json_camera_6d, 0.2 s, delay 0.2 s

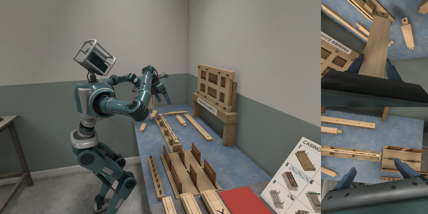R 22 -37 1139, 44 81 38, 50 13 -86, 110. L -94 -127 1605, 72 57 40, -49 0 87, 60. Base. Camera 692, -3 -94 -33
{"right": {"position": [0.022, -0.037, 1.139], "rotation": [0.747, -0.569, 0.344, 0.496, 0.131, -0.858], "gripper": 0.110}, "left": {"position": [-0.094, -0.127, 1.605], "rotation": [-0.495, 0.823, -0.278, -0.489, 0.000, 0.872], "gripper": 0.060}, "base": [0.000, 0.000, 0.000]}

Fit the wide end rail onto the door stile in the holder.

{"right": {"position": [0.022, -0.037, 1.139], "rotation": [0.747, -0.569, 0.344, 0.496, 0.132, -0.858], "gripper": 0.110}, "left": {"position": [-0.063, -0.117, 1.578], "rotation": [-0.570, 0.822, 0.012, -0.295, -0.218, 0.930], "gripper": 0.050}, "base": [0.000, 0.000, 0.000]}
